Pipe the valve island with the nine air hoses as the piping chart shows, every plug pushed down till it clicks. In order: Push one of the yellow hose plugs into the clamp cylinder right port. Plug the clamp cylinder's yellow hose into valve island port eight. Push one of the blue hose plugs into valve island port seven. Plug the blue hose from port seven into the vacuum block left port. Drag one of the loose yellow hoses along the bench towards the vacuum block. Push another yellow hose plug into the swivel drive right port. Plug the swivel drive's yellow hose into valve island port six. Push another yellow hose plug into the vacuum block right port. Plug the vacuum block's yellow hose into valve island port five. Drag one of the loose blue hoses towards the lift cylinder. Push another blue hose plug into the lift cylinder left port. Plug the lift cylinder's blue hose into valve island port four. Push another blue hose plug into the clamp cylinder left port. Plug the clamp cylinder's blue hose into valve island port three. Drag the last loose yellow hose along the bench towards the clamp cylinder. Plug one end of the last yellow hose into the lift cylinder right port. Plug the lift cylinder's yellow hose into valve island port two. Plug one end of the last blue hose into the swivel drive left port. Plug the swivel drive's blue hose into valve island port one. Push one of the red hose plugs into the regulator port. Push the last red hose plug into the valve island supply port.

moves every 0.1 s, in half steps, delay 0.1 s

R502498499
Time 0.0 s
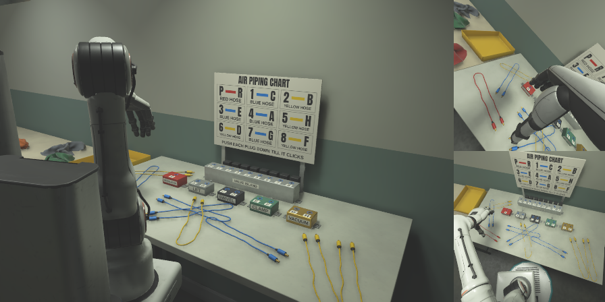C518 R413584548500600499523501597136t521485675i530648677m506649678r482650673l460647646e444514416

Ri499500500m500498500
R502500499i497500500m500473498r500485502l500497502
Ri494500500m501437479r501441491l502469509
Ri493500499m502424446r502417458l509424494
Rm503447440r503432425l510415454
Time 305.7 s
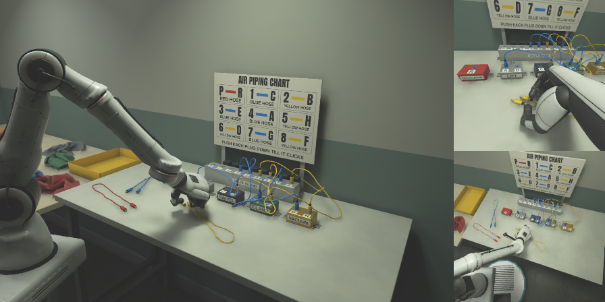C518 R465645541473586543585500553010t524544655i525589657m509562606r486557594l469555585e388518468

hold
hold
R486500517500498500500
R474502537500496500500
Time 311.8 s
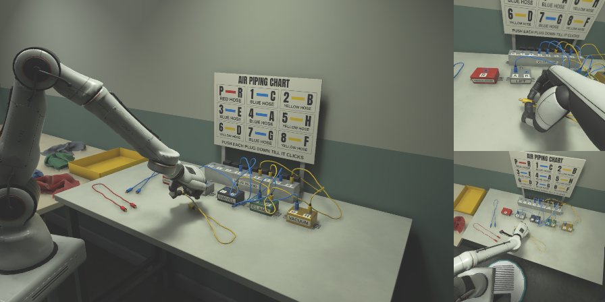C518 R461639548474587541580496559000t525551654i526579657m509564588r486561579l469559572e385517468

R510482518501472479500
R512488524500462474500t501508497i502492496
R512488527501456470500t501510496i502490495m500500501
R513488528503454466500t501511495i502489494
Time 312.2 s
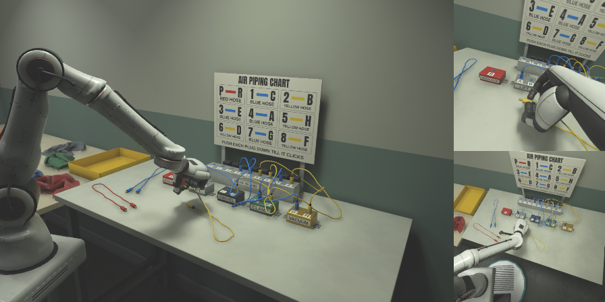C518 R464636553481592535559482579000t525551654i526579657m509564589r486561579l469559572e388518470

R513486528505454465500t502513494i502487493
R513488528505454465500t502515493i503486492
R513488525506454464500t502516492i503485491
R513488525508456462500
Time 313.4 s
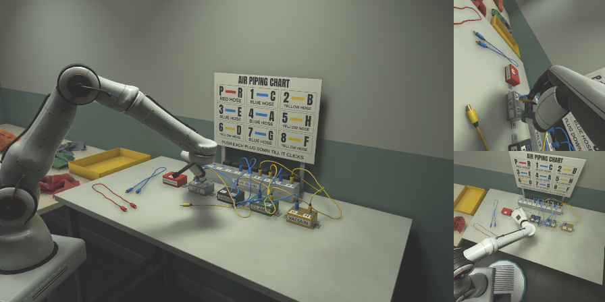C518 R475629570521583552446465577000t525551654i526578656m509564589r486561579l469559572e405527477

R513492523517460460500
R517492520518460462500
R518494522518462462500
R518494522519462461500
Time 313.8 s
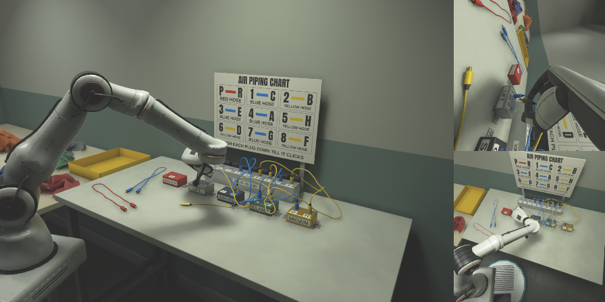C518 R480626576526566571415481549000t525551654i526578656m509564589r486561579l469559572e413534481

R515494521521464462500
R514496517517470468500
R510498512514478476500
R505504509509486485500
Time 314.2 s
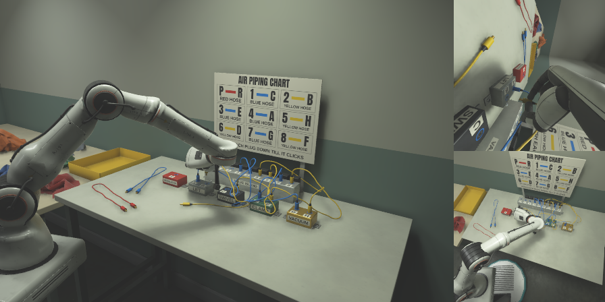C518 R483625581522551583404497528000t525551654i526578656m509564589r486561579l469559572e417539483

R501512504503494495500
R498514501t502515493i503486492m500500499
R499512498t501511495i502490495
Rt500508497i501493497
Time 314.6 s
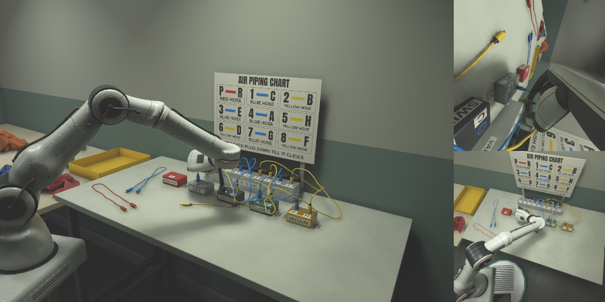C518 R483628582521548585403500523000t525551654i527578656m509564589r486561579l469559572e420542485

hold
hold
Ri501492496
hold
hold
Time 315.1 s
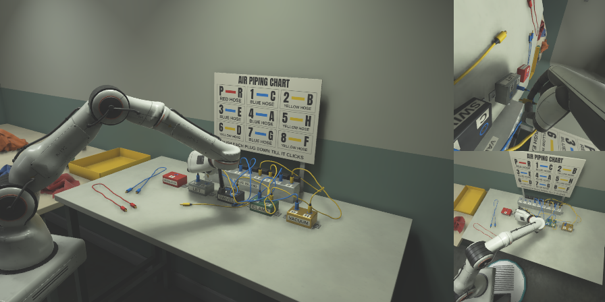C518 R484628582521548585403500524000t524551655i526579657m509564588r486561579l469559572e420542485

hold
hold
hold
R496496498
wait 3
R495512497499500508500
R493526495500500516500
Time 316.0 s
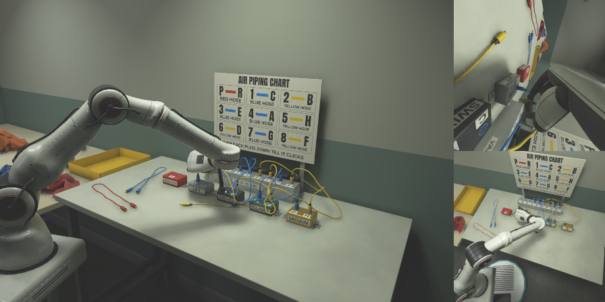C518 R483628582520548585403500524000t524551655i526579657m509564588r486561579l469559572e421543485

R496528495t501509496i502491496m500500501
R497520497t501508496i501492496
R496514498t501510496i502490495
R497514500t501509497i502492496
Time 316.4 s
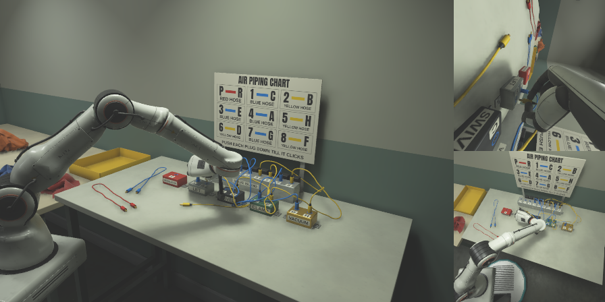C518 R482634581517550585403493524000t524551655i526578657m509564589r486561579l469559572e424546486

R497512500
R499510498
Rt501509495i501491495
Rt502511495i501489495
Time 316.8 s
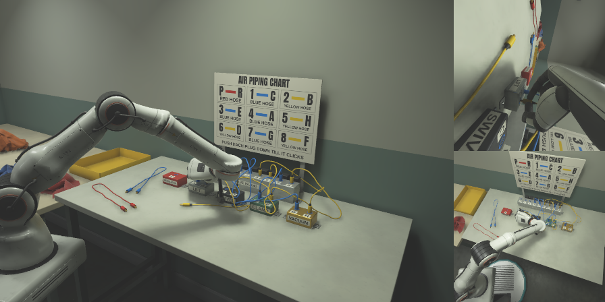C518 R482636581517549585403493524000t524551655i527579657m509564589r486561579l469559572e424547486

Rt502513494i502488494
R497500500t503514493i503486492
Rt503516492i503485491
Rt503518491i503483490
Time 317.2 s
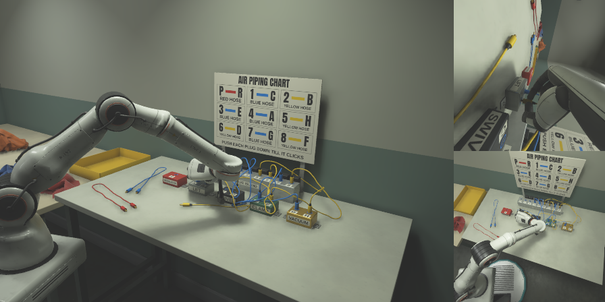C518 R483636581518550585403493524000t524551655i526578657m509564589r486561579l469559572e424547486

hold
hold
R497506500
R497512500
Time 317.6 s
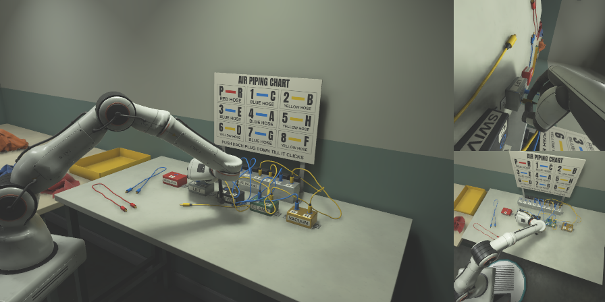C518 R483636581518549585403494524000t524551655i527578657m509564589r486561579l469559572e424547486

R497516500
R497518500
R496516498
R497512497
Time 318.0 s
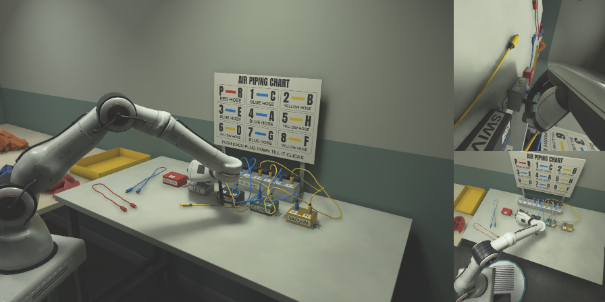C518 R483638581518549585403494524000t523552655i527579657m509564589r486561579l469559572e425548486

R496512495
R496512493
R496512493
R496514493
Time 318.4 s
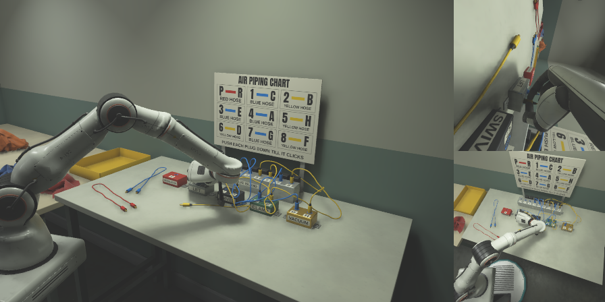C518 R483638581518549585403494524000t522552655i526579657m509564589r486561579l469559572e425548486

R495514494
R496514495
hold
hold
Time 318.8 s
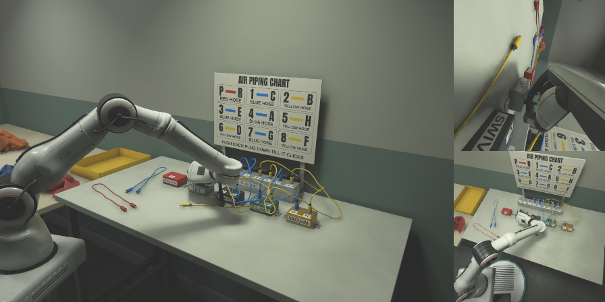C518 R483639581518549585403494524000t520552655i526579658m509564589r486561579l469559572e425548486

R496508498t504513494i502486492
R496502498t502504498i501495498
R496500498t500499500i500501500
Rt500499500
Rt500498500i500503500
R496496495t500498500i500503500
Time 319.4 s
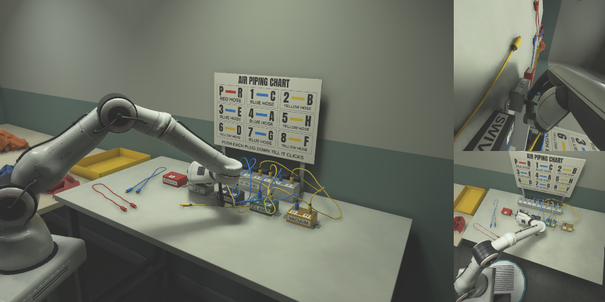C518 R483639581517550585403493524000t520550655i526580658m509564589r486561579l469559572e425548486

R495490488t501494500i499507500m500499502r500499502l500499502
R493482479t503493500i499508499m500499508l501496504
R491472471t503496500i499505499m500497511r500497508l500499506
R492462468m500498510r500498505l502497506
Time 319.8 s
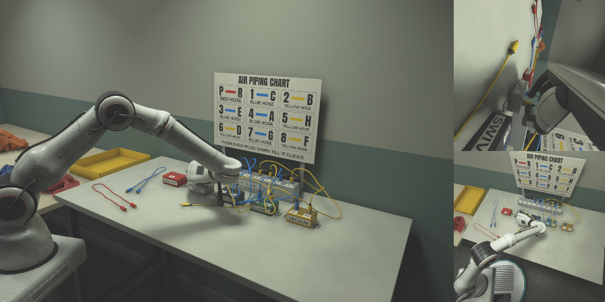C518 R482637578517550585403493524010t522544655i525588657m509563595r486560581l469557575e424546485

R493456469t502501500m500500507r500496506l501499507
R494460477t501501500m500500503r500497505l501499506
R495476488m500501503
Rr500500503
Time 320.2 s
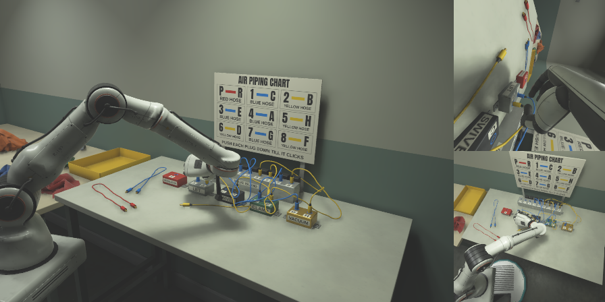C518 R481629572518549585403494524009t524544655i525589657m509561603r486555590l470555583e420540481

Rr500501502l500500501
Rr500501502
Rr500501502
R497498497497500505500
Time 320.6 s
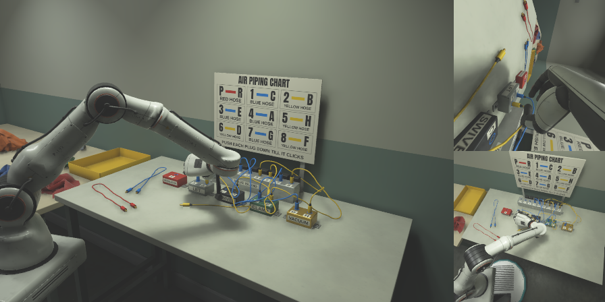C518 R481629572517550585403493524009t524545655i525589657m509562605r486556593l469555584e420540481

R496498493490502510500r500501501
R495500488484508518500
R494500484476512525500
R495500481470514530500
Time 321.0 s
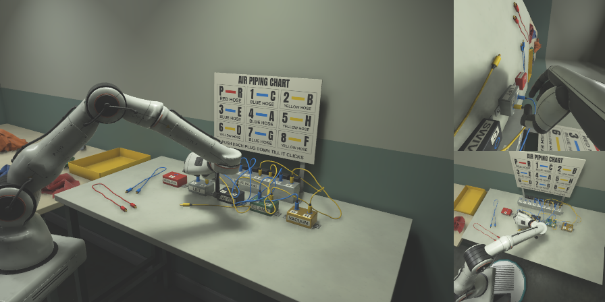C518 R480630570514561578406484530009t524545655i525589657m509562605r486557594l469555584e420540481

R493500479465518536500
R492504478464520538500
R492504478462522536500
R492504478462522536500
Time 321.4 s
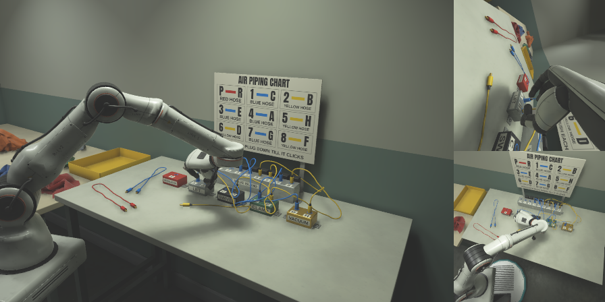C518 R478632564504582557418470549009t524545655i525589657m509562605r486557594l469555584e420540481

R493504479464524535500
R495506478463526533500
R495506478461528535500
R495508478461530535500
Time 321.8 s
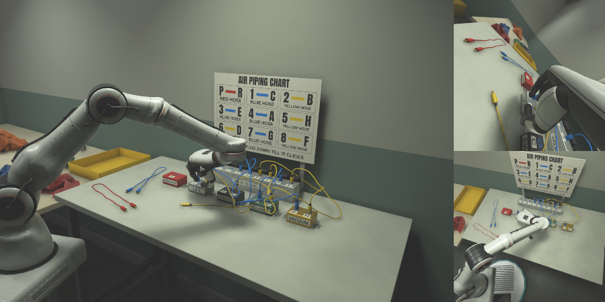C518 R477634559491593535435468569009t524545655i525589657m509562605r486557594l469555584e420541482

R495510478461530532500
R493508479461532532500
R495508478461534532500
R496510480463534528500
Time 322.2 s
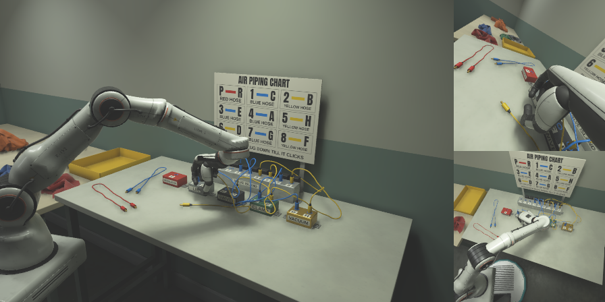C518 R475636553471595511462478590009t524545655i525589657m509562605r486557594l469555584e422543483

R496510480465532526500
R496510483472526520500
R497512487479520515500
R496520493488510510500
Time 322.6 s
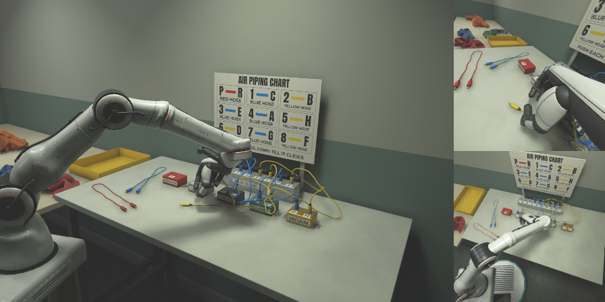C518 R474639548453588496487497599009t524545655i525589657m509562605r486557594l469555584e424545483

R497528497494504505500
R499526498
R500516500501500502500
hold
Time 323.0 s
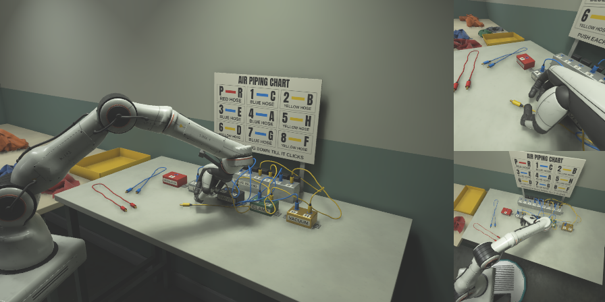C518 R474644548451587494489500599009t524545655i525589657m509562605r486557594l469555584e426548484

R499500498500500500500
hold
hold
R497498500
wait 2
R481508495500510500500
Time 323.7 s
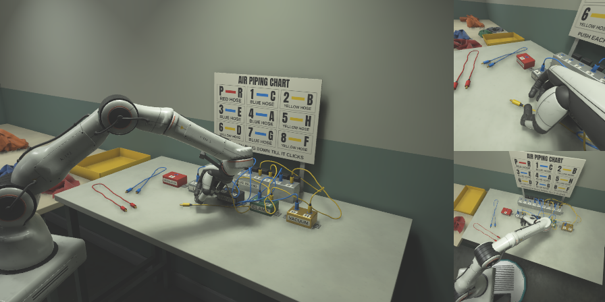C518 R474645548450586495489500599009t524545655i525589657m509562605r486557594l469555584e427549484

R465518492499518498500
R462522492
R469522494
R476518499500502500500
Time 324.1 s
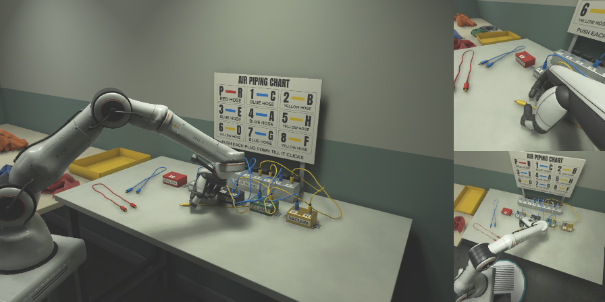C518 R468649547450587498497500600009t524545655i525589657m509562605r486557594l469555584e422543482

R482510500
R489504499
R497502500
R499506498
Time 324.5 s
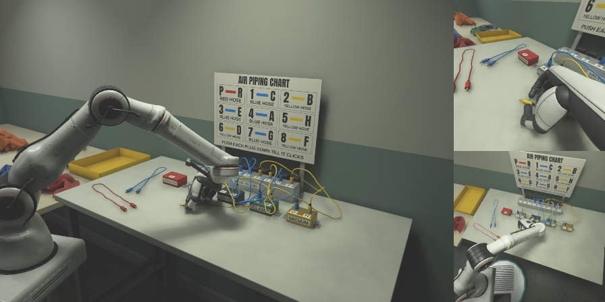C518 R465651547450587499498500600009t524545655i525589657m509562605r486557594l469555584e422542482

R499508498
R499506498
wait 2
Rt499504500i500496500
hold
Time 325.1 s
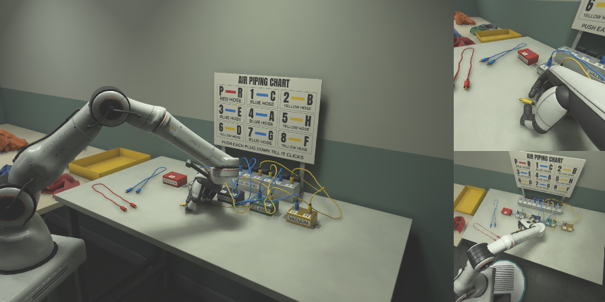C518 R465652547450587499497500600009t525545654i525588656m509562605r486557594l469555584e422543482

Ri500496500
Rt499503501i500496501
Ri500496501
Rt499503500i501496500
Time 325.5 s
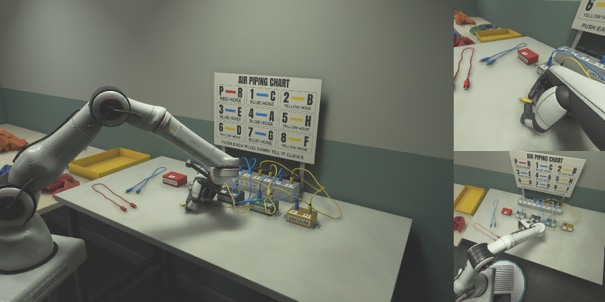C518 R465652547450587498498500600002t525549654i525583656m509562605r486557594l469555584e422543482

Rt499503500i501495500
Rt499502499i500497499r500500499
Rt500508496i501492495m500500496r500500496l501501497
Rt501514493i503487492l501501496
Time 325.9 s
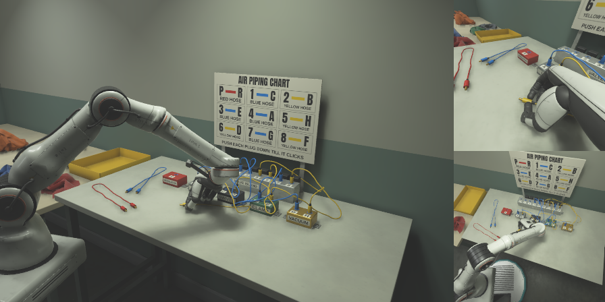C518 R465652547450587499498500600000t526550655i526580657m509562605r486557594l469555584e422543482

Rt501515493i503487492m500500495r500500496
Rt501515494i502486493m500500495r500500496l501501496
Rr500500496
Rm500500496r500501496l501501497
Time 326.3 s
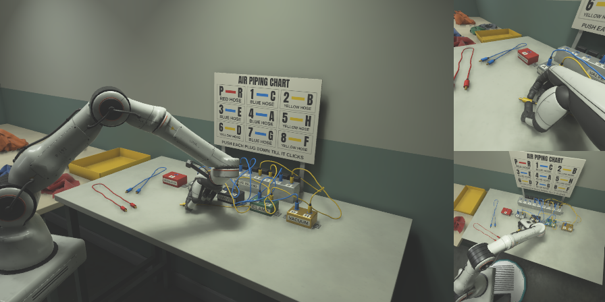C518 R465652547450587498497500600000t526551653i527579655m509562599r486557588l470557580e422543482

Rm500500496r499501496l500501497
hold
R492494491m500500496r499501496l500501497
R487480475501504502500
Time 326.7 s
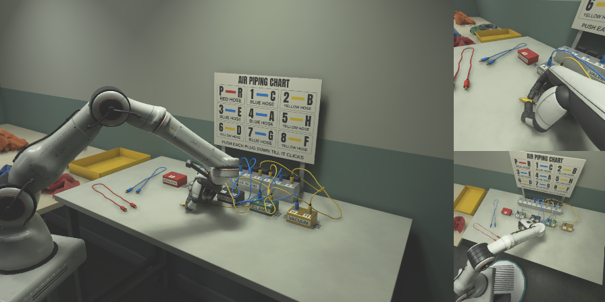C518 R465652547450587498497500600000t526551654i526579656m510562594r486558584l470558576e422543482

R479454450501510502500t501513494i502488494m500501497r500501497l500501497
R473424424500514500500t501508496i502492496m500501497r500502498
R465408407500518497500t500506497i501494497m500502498
R460404401501520494500t501508497i502492496r500502499
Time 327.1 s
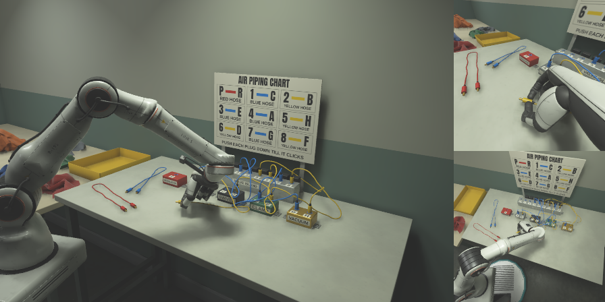C518 R461641535450587503506500600000t525551654i526579656m510563589r486559580l469559572e409529472

R463404408503518487500t501510496i501490495
R473406426506514479500t502512495i502489494
R486414457511508470500t502514493i503487492r499501500
R506430501517498458500t502515493i503486492
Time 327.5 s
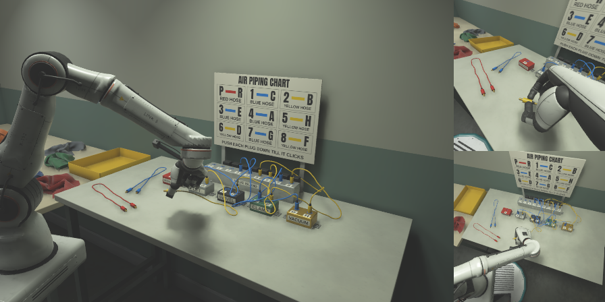C518 R455621518464592514519493598000t525552654i526579656m510564589r486561579l469559572e384516461

R528454547521488449500t502516493i503485492
R548480587519478448500
R559498609516474448500
R564504618516476448500
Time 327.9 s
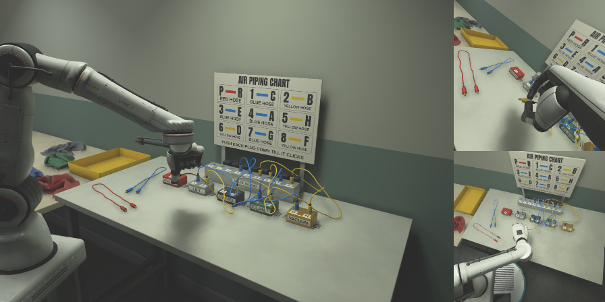C518 R462613527493597525506476597000t525552654i528579656m510564589r485561579l469559572e379515461

R562504620516478448500
R563506617515480446500
R564506618512482446500
R564506621510486446500
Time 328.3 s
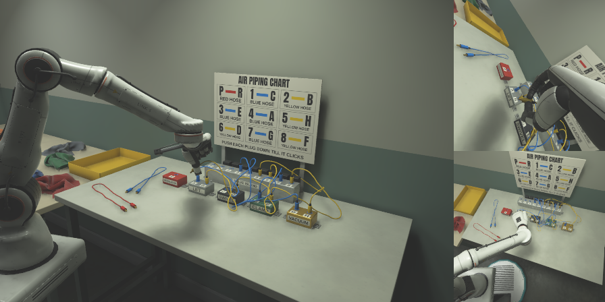C518 R478615553524591535478470593000t525552655i529579656m510565589r485561579l469559572e388518468

R562506620508488444500
R562508620507488445500
R564508618504490445500
R563508617502492446500
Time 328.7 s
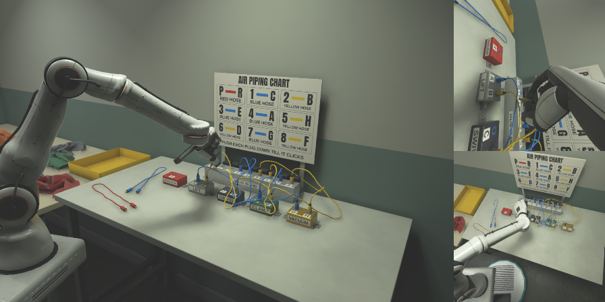C518 R496616583555572543456481588000t525552655i529579656m510565589r485561579l469559572e400526482

R557506606501492450500t503516492
R546506587500494459500
R531506560501496470500
R514512533502498483500
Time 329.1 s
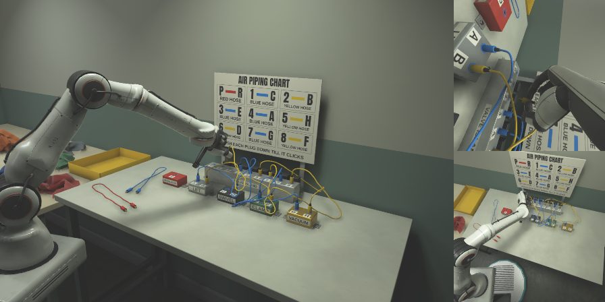C518 R508617604573552545448498586000t526552655i529579656m510565589r485561579l469559572e407535493

R506514513
R501512504
R500508500500500500500t503512494i500488494r500501499
Rt503508496i499492496m500500499
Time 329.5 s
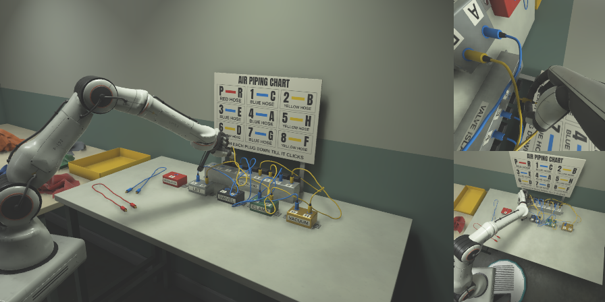C518 R510620607575548546448500585000t526552655i529579656m510565589r485561579l469559572e408537495

Rt503507497i499493497
Rt502507497
Rt501507497m500500501
hold
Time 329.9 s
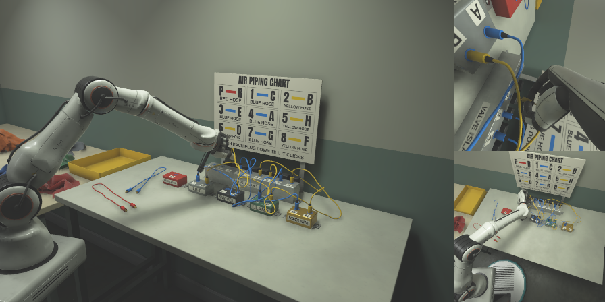C518 R510621607575548545448500585000t528552655i526579657m510564588r486562579l469559572e409537495

hold
hold
R499510498504500486500
R500522497507500476500
R499520496504500483500t500508496
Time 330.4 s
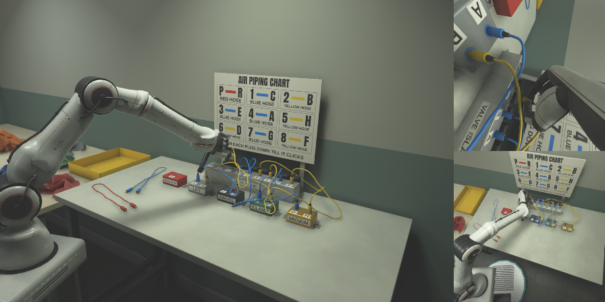C518 R510622607577543546448502585000t528552654i526579657m510565589r486562579l469559572e409538496

R499504496502500493500t500510496i501491495
Rt500508497i501492496
Rt500507497i501493496
Rt501507497
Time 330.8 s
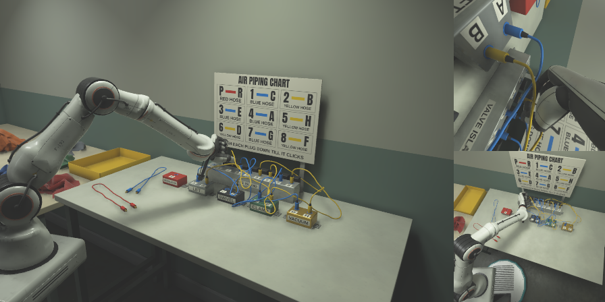C518 R511624607580538547448503585000t527552654i526579657m510565589r486562579l469559572e409538496

hold
hold
R497490500500506500500
R497484500500512500500
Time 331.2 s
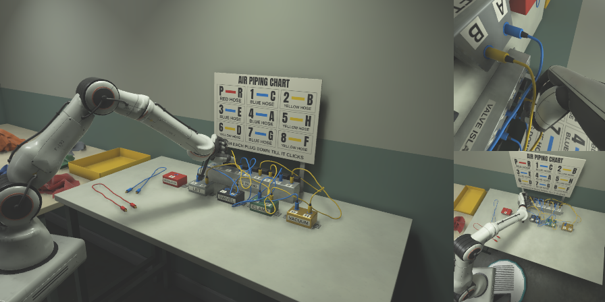C518 R511624607580538547448503585000t527552655i526579657m510565589r486562579l469559572e409538496

R496480501500514500500t500508497i501492496
R496484501500514500500t500507497i501493496
R497488500t500508497i501492496
R496494498500504500500
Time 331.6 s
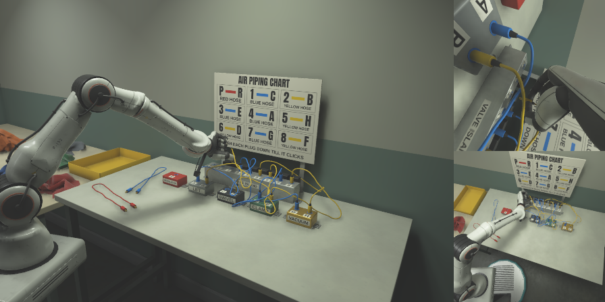C518 R511621607584538539456503590000t527552655i526579657m510565589r486562579l469559572e406536496

Rt500507497i501493496
Rt501507497
hold
hold
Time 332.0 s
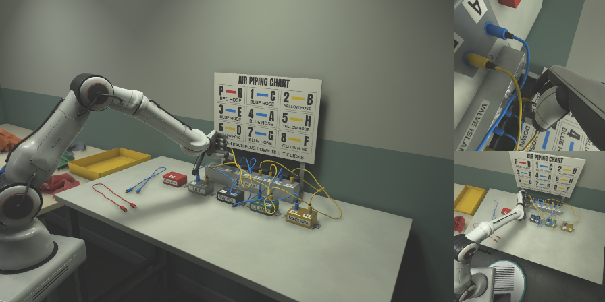C518 R511620607584539538458503591000t527552655i526579657m510565589r486562579l469559572e405535496

hold
R499512498
R500526497
R500520497t500508497i501492496
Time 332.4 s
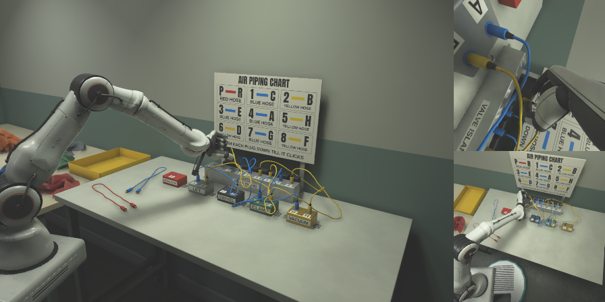C518 R511621607584539538458503591000t527552655i526579657m510565589r486562579l469559572e405536496

R499504498t500507497i501493496
Rt500508497i501492496
Rt500507497i501493496
hold
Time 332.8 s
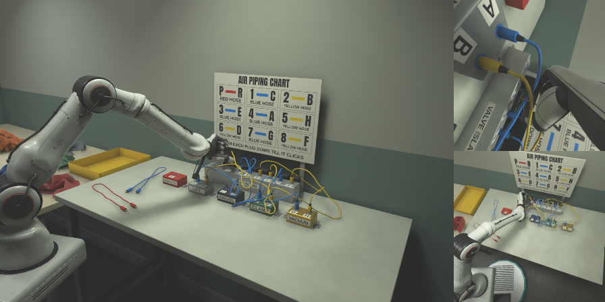C518 R511624607584538538458503591000t526552655i526579657m510565589r486562579l469559572e406537497

hold
hold
R499494498504500502500
R500494500508500504500
R500502497507500502500
